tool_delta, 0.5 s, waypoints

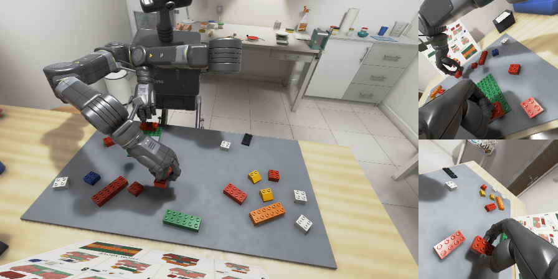R -106 452 342, 0 100 0, 98 0 -21, 27, tips 15 25 124, 23 67 125, 7 67 125, -10 43 56, -22 41 51. L -226 464 604, 0 100 0, -2 0 100, 0, tips 21 -44 81, 17 -48 124, 6 -43 75, -10 -40 66, -22 -39 60. Base. Camera 525, 4 68 74, 100 -5 0

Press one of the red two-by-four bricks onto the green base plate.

R500500500500500500485t501510498i500495499m500496499r500500500l500500500 L499501515500500500500t500500500i500500500m500500500r500500500l500500500 B500500500
